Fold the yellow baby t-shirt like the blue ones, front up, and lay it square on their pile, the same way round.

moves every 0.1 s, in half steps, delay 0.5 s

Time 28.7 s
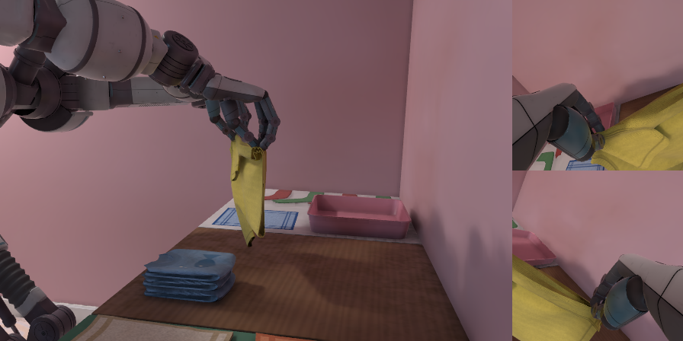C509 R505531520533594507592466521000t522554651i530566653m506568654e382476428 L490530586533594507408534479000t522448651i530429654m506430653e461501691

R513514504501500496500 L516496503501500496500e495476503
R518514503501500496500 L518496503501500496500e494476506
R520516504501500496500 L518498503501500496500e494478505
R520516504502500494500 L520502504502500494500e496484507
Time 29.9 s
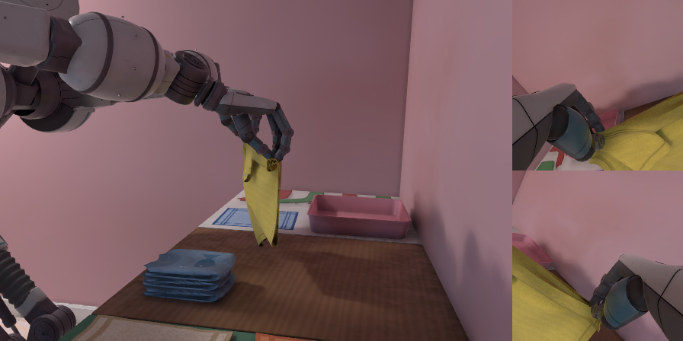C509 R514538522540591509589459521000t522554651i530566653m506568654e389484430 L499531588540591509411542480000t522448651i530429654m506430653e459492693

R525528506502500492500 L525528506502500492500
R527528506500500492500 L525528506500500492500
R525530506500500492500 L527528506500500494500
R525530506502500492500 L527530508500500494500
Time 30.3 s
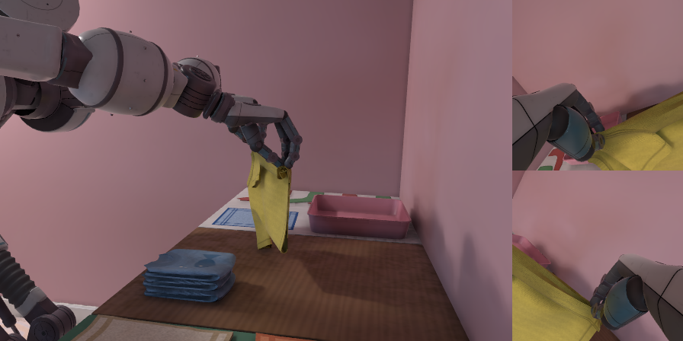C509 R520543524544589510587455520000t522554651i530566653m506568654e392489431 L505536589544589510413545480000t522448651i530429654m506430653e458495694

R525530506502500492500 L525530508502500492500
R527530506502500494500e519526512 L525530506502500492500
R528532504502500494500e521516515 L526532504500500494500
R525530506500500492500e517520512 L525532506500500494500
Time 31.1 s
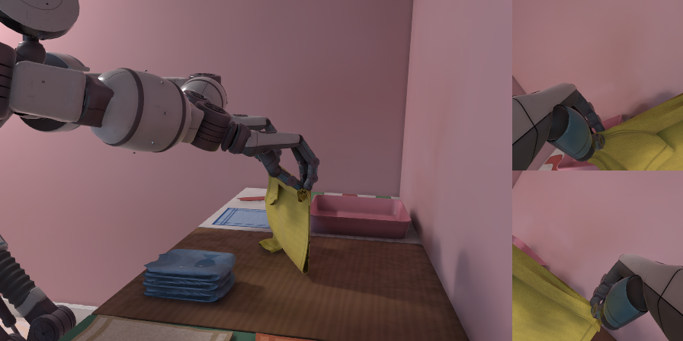C509 R531555526552584513582446519000t522554651i530566653m506568654e400502435 L516549592552584512418554481000t522448651i530429654m506430653e458502695

R522532505502500494500e517518514 L523530507502500494500
R524524505 L524524505
R522528505501500496500 L521528507501500496500
R521524507 L522524505
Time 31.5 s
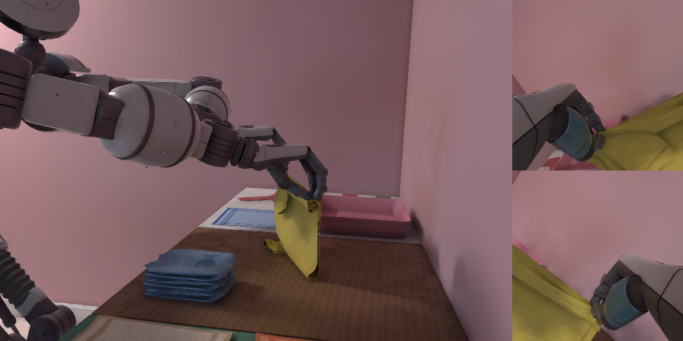C509 R537561527556582513580442519000t522554651i530566653m506568654e404506438 L522555593556582513420558482000t522448651i530429654m506430653e459506695

R520524504e518514516 L520524504
R518520503499502497500e518502516 L518522503499500497500
R518518503e516502515 L515520505
R515518505501500498500e511510512 L515518505501500498500
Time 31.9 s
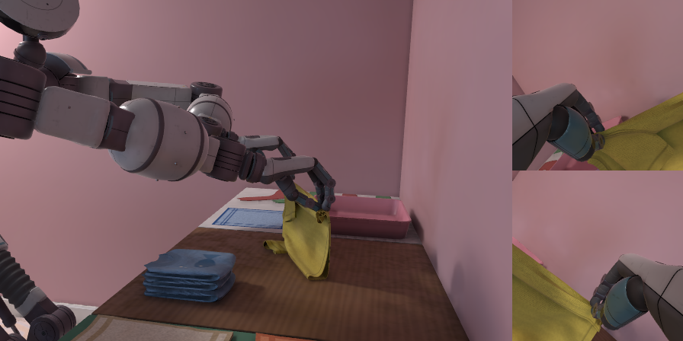C509 R542567529558580514578440518000t522554651i530566653m506568654e407511441 L527561594558580514422560482000t522448651i530429654m506430653e459510695

R514518502 L515516505
R512516502 L512516502
R512512502 L510512503
R510510503 L508510502
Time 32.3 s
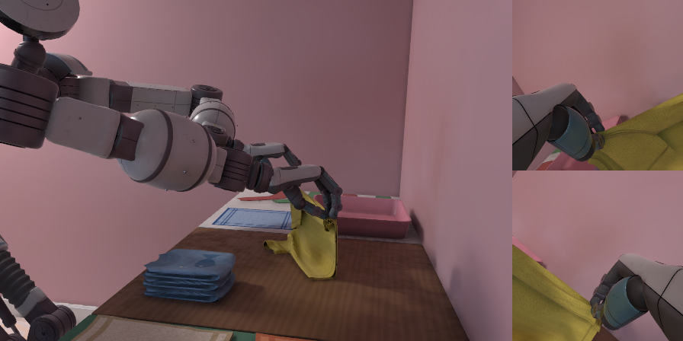C509 R546572530560579513577439518000t522554651i530566653m506568654e411513444 L531565595559579514423561482000t522448651i530429654m506430653e459512694

R508508502 L508508502
R504504501 L506506502
R503502499
L500500500
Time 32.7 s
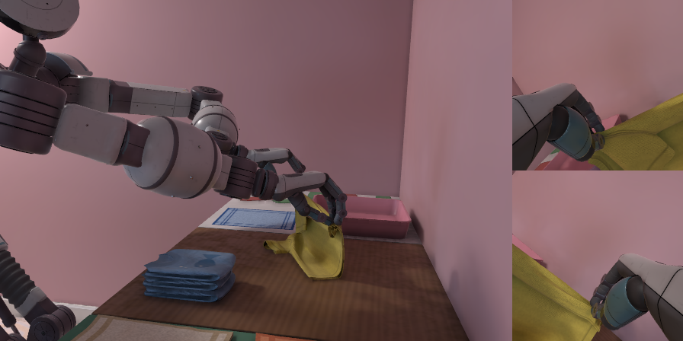C509 R548575530560579514577438518000t522554651i530566653m506568654e412515446 L533568596560579514423561482000t522448651i530429654m506430653e459514694

hold
R500500500
hold
hold
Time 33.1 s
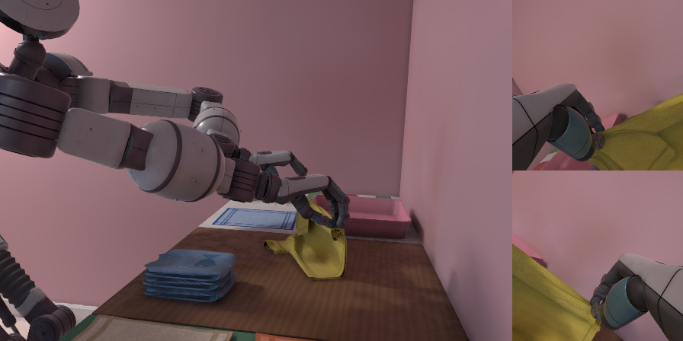C509 R550577530560579514577438518000t522554651i530566653m506568654e413516447 L535570596560579514423561482000t522448651i530429654m506430653e459515694

hold
R500502500 L498500499
R499502497500502500500 L496500499501502498500
R495502496 L494500498500502500500
R490500497499500502500 L492500498e501496498
R488500498 L487498496499500502500e503490499
R486498498499500502500 L484498497499500502500e500498500
R484502497499500504500 L482500497e499502502
R485496495 L480500496499500504500
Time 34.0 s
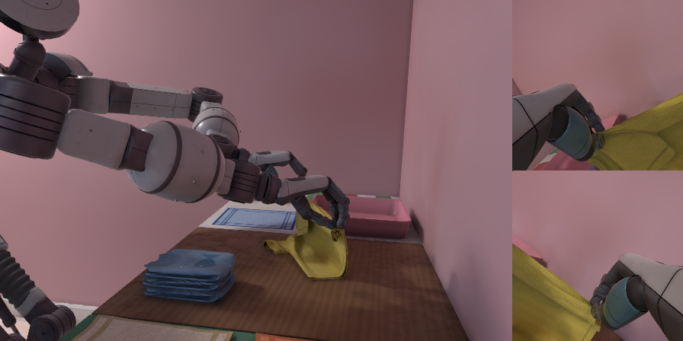C509 R549577530560579514577438517000t522554651i530566653m506568654e413517447 L534570596560579514423562483000t522448651i530429654m506430653e458515694

R480502496499500504500 L476502495
R478500495 L476500495
R478502495501500504500 L476504495499500502500
R476508495 L475508494499500504500
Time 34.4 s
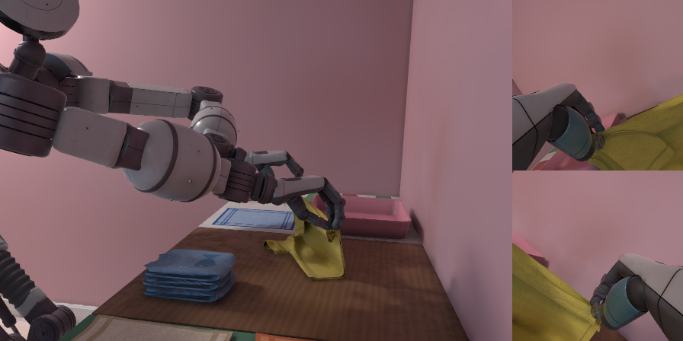C509 R546577529559580513578440518000t522554651i530566653m506568654e412515445 L531570595559580513422561483000t522448651i530429654m506430653e459514694

R476510495499500502500 L474512496e502502494
R476514495499500502500 L475514494501498503500e506498494
R478514495499500504500 L476514495501500503500
R481516494 L476516495
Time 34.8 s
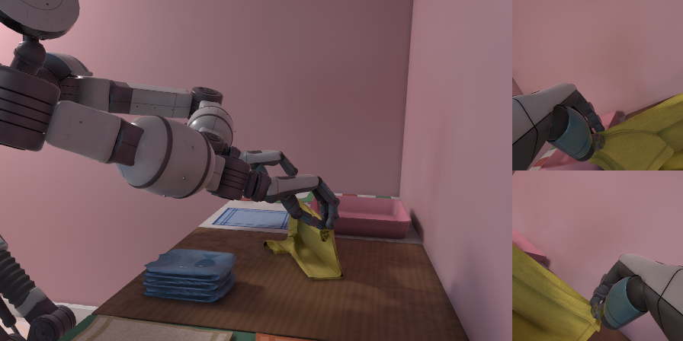C509 R542577529557581513579442518000t522554651i530566653m506568654e409513443 L526570594558581512421559482000t522448651i530429654m506430653e459515694

R483516495499500502500 L476518495499500502500
R480520496499500502500 L476522495499500504500
R482520497499500502500 L478524495
R482520497499500504500e497490497 L478524495499500502500
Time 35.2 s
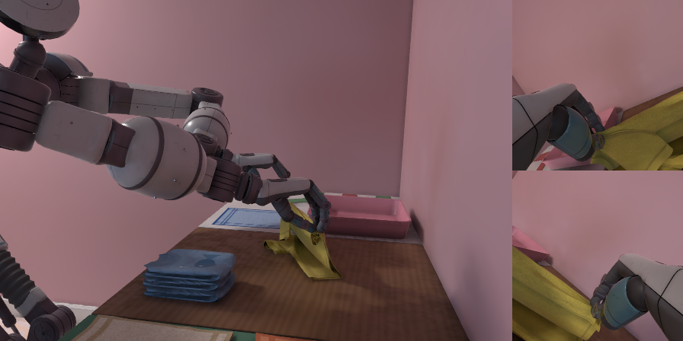C509 R537580527555582513580443518000t522554651i530566653m506568654e407513441 L520573593556582513420557482000t522448651i530429654m506430653e459515693

R482520497e497484497 L478522495499500502500
R485516495499500502500e497486497 L480520496499500504500
R485518495499500502500e497494497 L480520496
R487518496499500504500 L482518497501498504500
